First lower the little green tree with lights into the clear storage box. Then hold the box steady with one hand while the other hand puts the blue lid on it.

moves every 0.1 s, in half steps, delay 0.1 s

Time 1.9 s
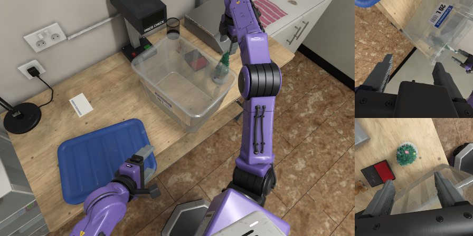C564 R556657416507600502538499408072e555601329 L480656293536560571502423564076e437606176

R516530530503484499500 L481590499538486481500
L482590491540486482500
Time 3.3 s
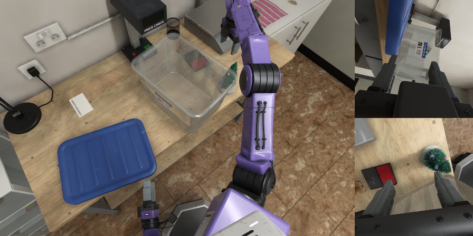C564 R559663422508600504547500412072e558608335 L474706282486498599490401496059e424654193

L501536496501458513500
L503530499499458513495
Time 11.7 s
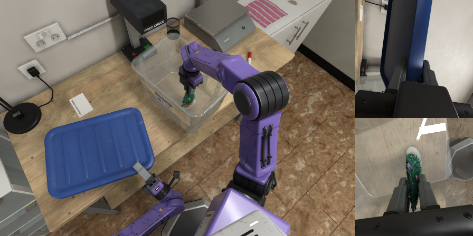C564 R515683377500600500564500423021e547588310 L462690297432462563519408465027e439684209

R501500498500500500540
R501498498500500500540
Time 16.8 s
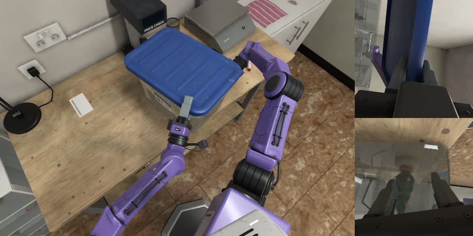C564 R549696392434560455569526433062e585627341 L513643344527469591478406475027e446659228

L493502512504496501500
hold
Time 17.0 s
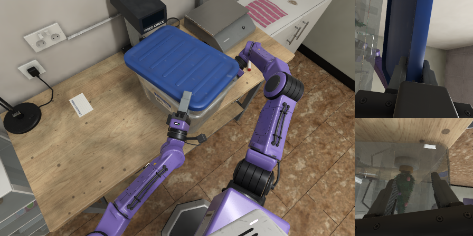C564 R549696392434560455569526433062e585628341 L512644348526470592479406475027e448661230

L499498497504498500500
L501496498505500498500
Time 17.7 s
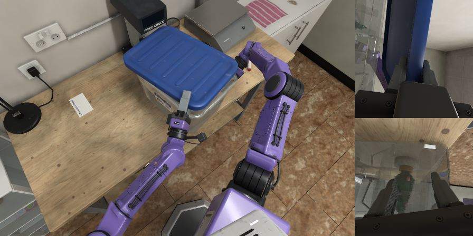C564 R549696392434560455569526433062e585628341 L512644349525470592478406475027e449661230

R498496495
hold
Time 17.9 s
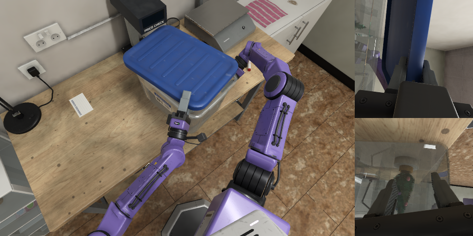C564 R549696392434560455569526433062e585627341 L512644349525469592478406474027e449662230

hold
L500496496504500500500
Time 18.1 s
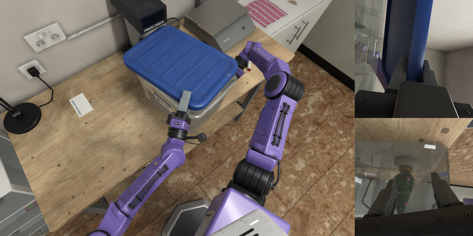C564 R549696392434560455569526433062e585627341 L512644349525469592478406474027e449662230

hold
hold
L499496497504504501500
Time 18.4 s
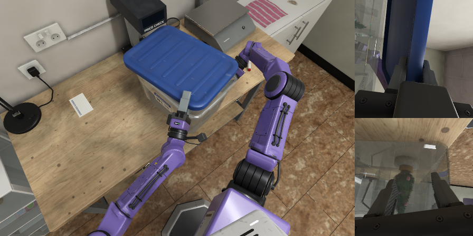C564 R549696392434560455569526433062e585627341 L512644349524469592478406474027e449662230

L501494496501506503500
L500494496500506504500
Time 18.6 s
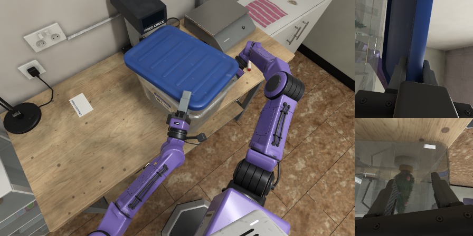C564 R549696392434560455569526433062e585627341 L512644349526469591478406475027e449662230

L502494494500504506500
L502496494501506507500
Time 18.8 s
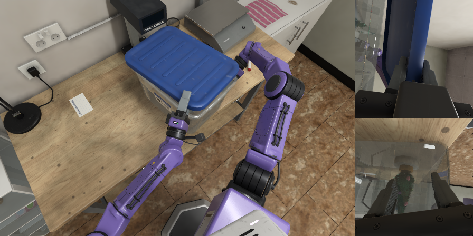C564 R549696392434560455569526433062e585627341 L512644349528471591478405477027e448661229

L502498494501506507500
L500506494503504503500
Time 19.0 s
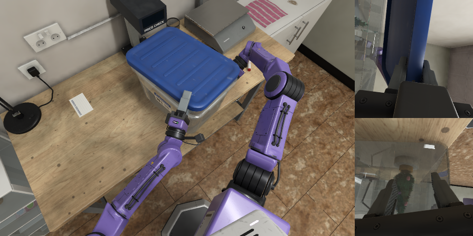C564 R549696392434560455569526433062e585627341 L512644348531473591480404478027e447659229

L499514493504502501500
L500514489504502501500
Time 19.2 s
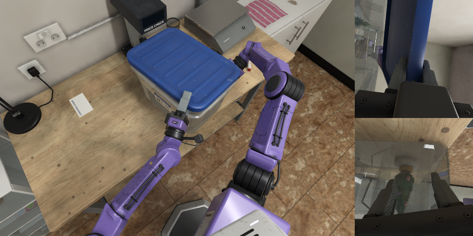C564 R549696392434560455569526433062e585627341 L512645348532474591481404479027e447659229

L498506484
hold
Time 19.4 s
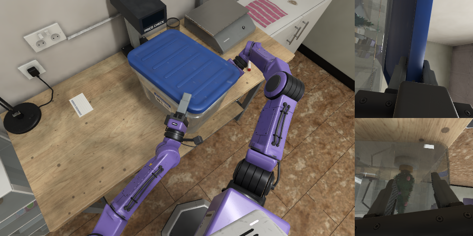C564 R549696392434560455569526433062e585627341 L512647347533474591481404480027e447661228

L499496491500500500510
L500496496500500500508
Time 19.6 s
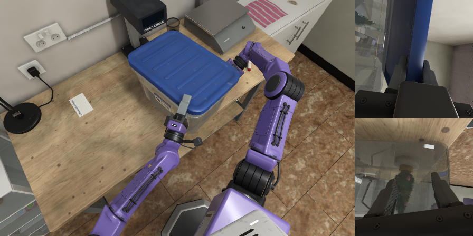C564 R549696392434560455569526433062e585627341 L512647346534474591481404480029e446661227

L500498496500500500500
L501500498496500505500
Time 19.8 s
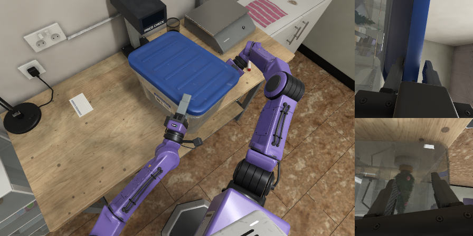C564 R549696392434560455569526433062e585627341 L512647346534475591481404480036e445660227

L500502500490498509500
L502506501483498517500
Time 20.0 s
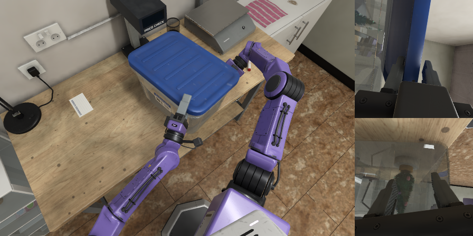C564 R549696392434560455569526433062e585627341 L512647346534477591483403482036e445659227

L502510501476498523500
L501510503472498527500
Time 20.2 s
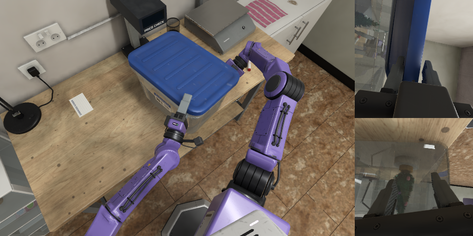C564 R549696392434560455569526433062e585627341 L512648346535484592488401488036e445652227

L498512499469498529503
L496510494473498524500
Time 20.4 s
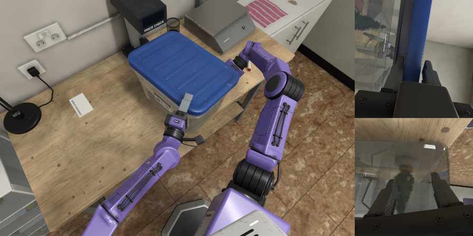C564 R549696392434560455569526433062e585627341 L513649347535496593497400497037e446640227

R499500497 L493508484480498518500
L487506469
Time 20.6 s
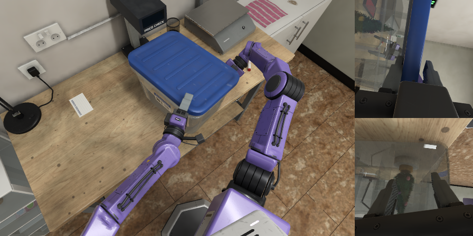C564 R549696392434560455569526433062e585627341 L512650346535506594505400505039e449629226

R497498497 L483504457499498502500
R497498497 L483502457507500494500
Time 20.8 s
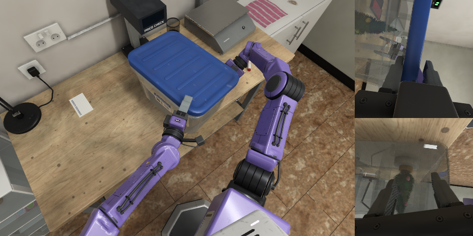C564 R549696392434560455569526433062e585627341 L511651343534510594507401508039e450623224

L487502462513500490500
L486500464513500488500
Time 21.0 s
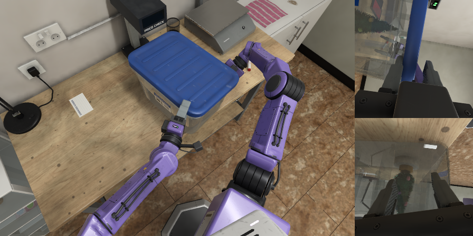C564 R549696392434560455569526433062e585627341 L510651339534507594505400505039e447624221

R499500497 L486502460511500489500
L485500457507500492500
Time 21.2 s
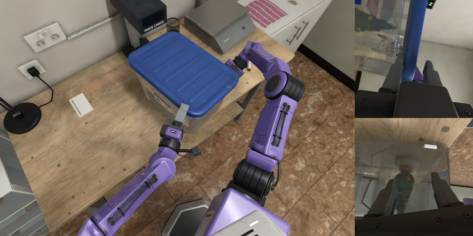C564 R548696392434560455569526433062e585627341 L508651336534501594501400501039e442629219

R499498497 L487498458
L490498470
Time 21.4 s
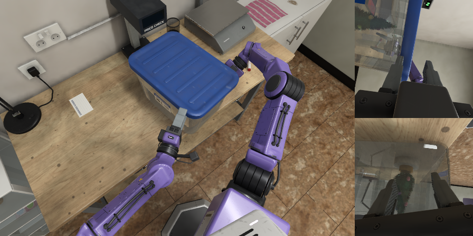C564 R548696391434560455569526433062e585627340 L507651332534499594499400499039e439632217

hold
hold
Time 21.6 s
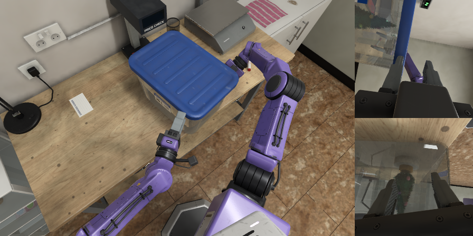C564 R549696391434560455569526433062e585627340 L506651330534498594499400499039e437632214

L500500500
hold
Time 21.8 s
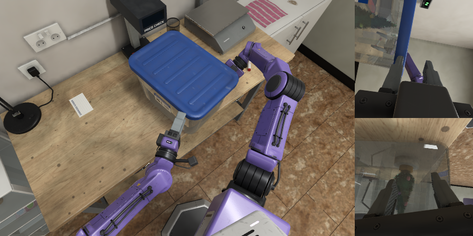C564 R548696391434560455569526433062e585627340 L506651330534498594499400499039e437632214

L498500495
L486506486
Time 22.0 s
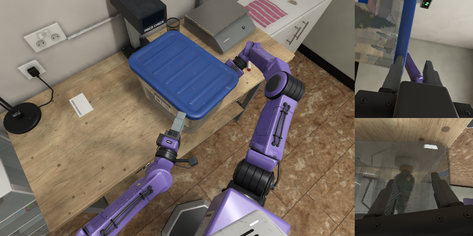C564 R548696391434560455569526433062e585627340 L506651330534498594499400499039e437632214

L473514476500502500503
L454532475
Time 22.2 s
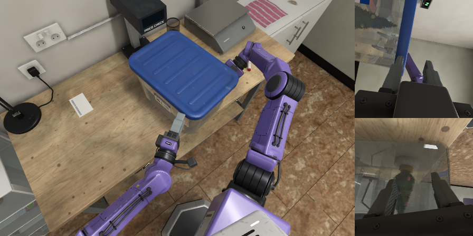C564 R548696391434560455569526433062e585627341 L505652328534498594499400499039e436632213

L442550483501504498508
L443568514
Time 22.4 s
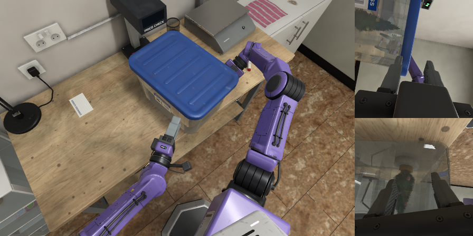C564 R548696391434560455569526433062e585627340 L501655326535498594499400499050e433635210

L452578545503504499508
L458584567503504499500
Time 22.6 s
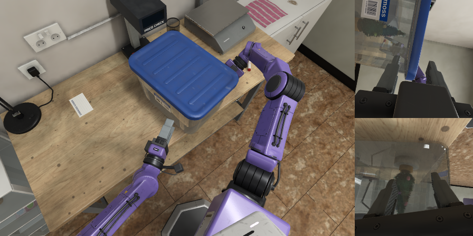C564 R548696391434560455569526433062e585627340 L495662328536498593498400498058e430644207

L461586570503506499508
L461584570503504497500
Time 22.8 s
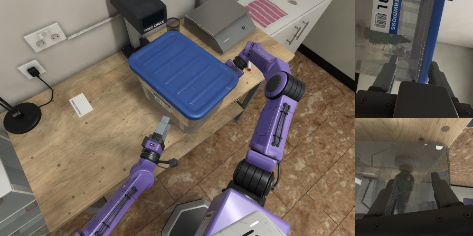C564 R548696391434560455569526433062e585627340 L492670335537497593498400497066e431657210

L459584570503504499506e604696520
L465584572501502498500e629662533
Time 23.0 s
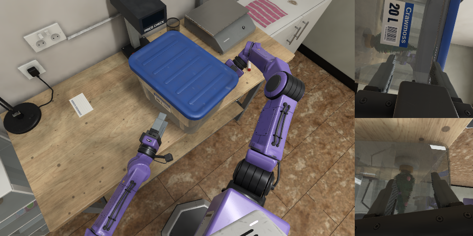C564 R548696391434560455569526433062e585626340 L488677341539495592497400496072e436674211

L475574572501502498500
L501550561
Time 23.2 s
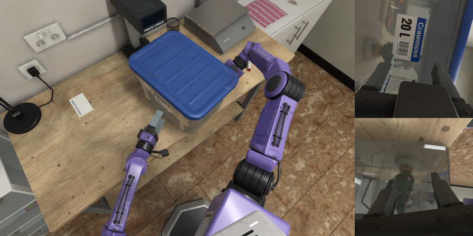C564 R548696391434560455569526433062e585627340 L485685348540495591497400496072e448691214

R502498501 L521520549501500498500
R512492513503500499500 L529502535
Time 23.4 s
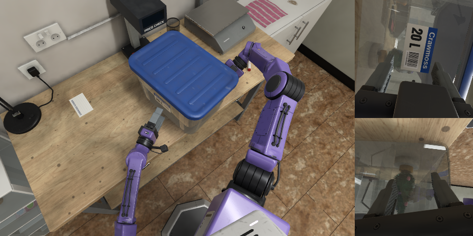C564 R548696391434560455569526433062e585627340 L485690354541495591496400496072e458697219

R524486525503500497500 L524496525
R522488522 L514496514e501482513
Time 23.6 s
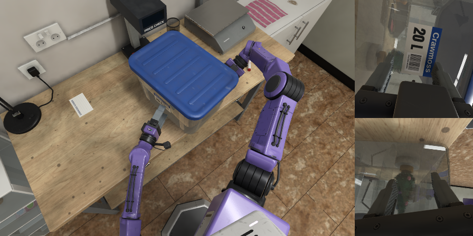C564 R549695393434561455569526433062e585627341 L488690357541495591496400496072e462696222

R511494511 Le482478508
Le473474502
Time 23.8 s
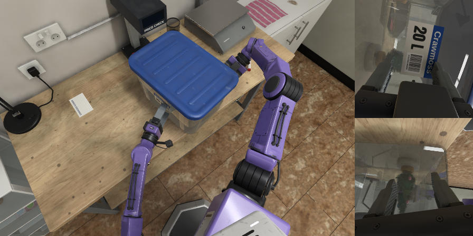C564 R552694395435561456570526433062e585629341 L489690358541495591496400496072e463695224

Le473476502
Le478476502
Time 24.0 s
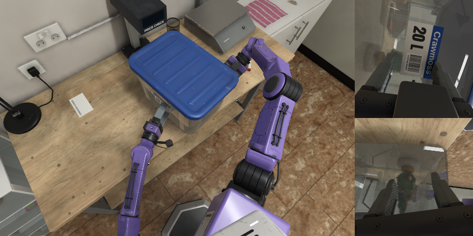C564 R552694395435561456570526433062e585629341 L489690358540495591496400496072e461692224

Le480478503
R500498500501500498494 Le484480502
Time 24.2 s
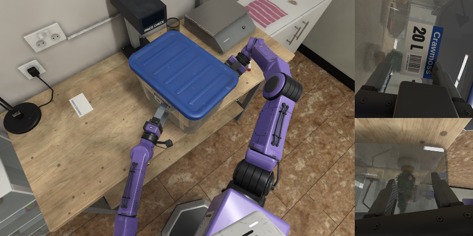C564 R552694395435561456570526433062e585629341 L489690358540495591496400496072e459690224

R506484517506500491500 L503500503
R513464544512500481500 L508500507
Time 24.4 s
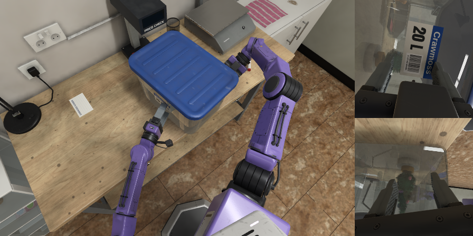C564 R552694395435562456570525433056e585629341 L489690358540495591496400496072e457688225

R510448556519500473494 L510500508
R496444552523502468500
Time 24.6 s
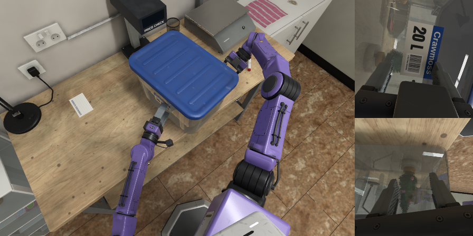C564 R553690400440568459572524434049e584629342 L490690359540495591496400496072e457688225

R486444546525502465494
R481442542526502463500
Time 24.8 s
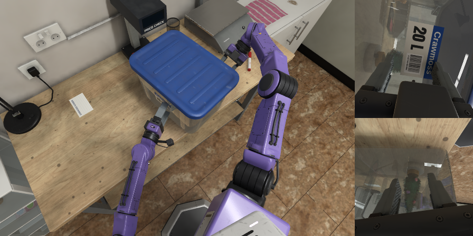C564 R552685405447577465574521436043e580626342 L490690359540495591496400496072e458688226

R477440540526500463494
R472440536526500463500
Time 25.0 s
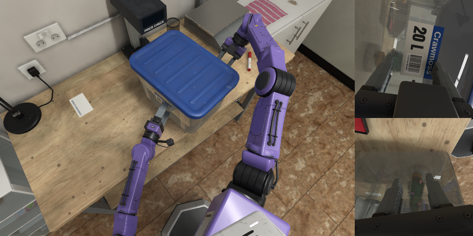C564 R551679409457586472576517437037e576621341 L490690359540495591496400496072e458688226

R466444532525500465494
R456444523525500465500
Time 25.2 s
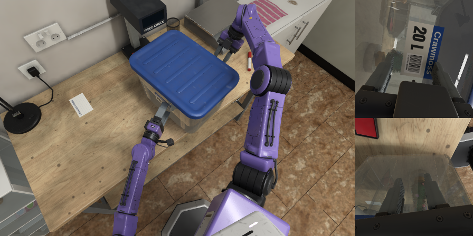C564 R548674412468592479578513438031e571617340 L490690359540495591496400496072e458688226

R455450516523500468494 L502498501
R459456511520500471500
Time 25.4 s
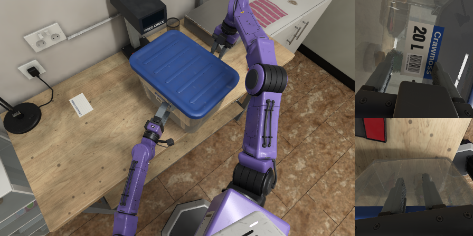C564 R544668414479597487579509439025e565613339 L490690359540495591496400496072e458688226

R467470506514500482494
R476482501508500490500
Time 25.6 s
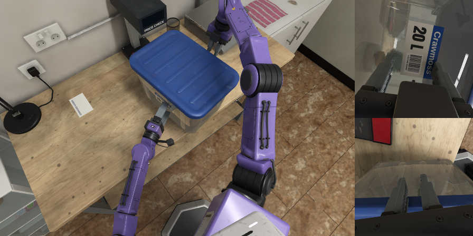C564 R540665415488599493580505440019e560610336 L490690359540495591496400496071e458688226

R480492496504500495494
R483496493
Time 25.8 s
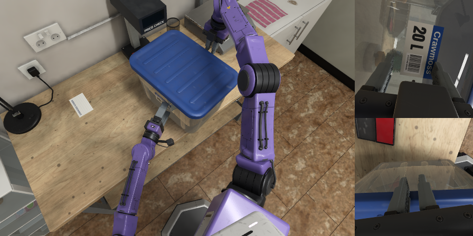C564 R538663415490599495580505440013e558608335 L490690359540495591496400496072e458688226

R482498491500500500496 L502500501
R481500488
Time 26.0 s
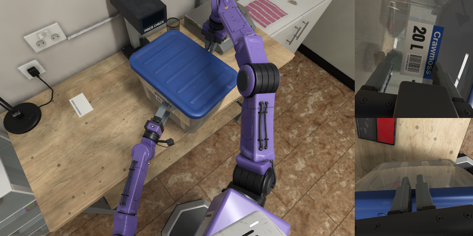C564 R536663415492600496580504440009e557607335 L490690359540495591496400496072e458688226

R483500489499500502497
hold
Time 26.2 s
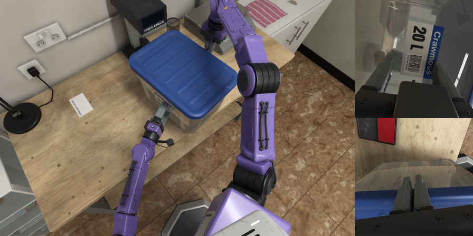C564 R536663415492600497579504439002e556606334 L490690359540494591496400495072e458688226

R489500491497500503497
hold
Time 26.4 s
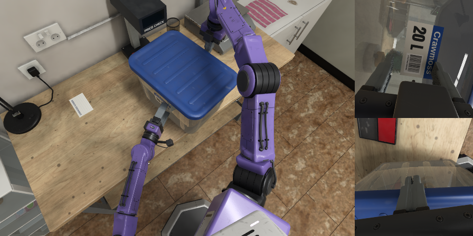C564 R535663414492600497579505439000e556606334 L490690359540494591495400495072e458688225

hold
R502496501
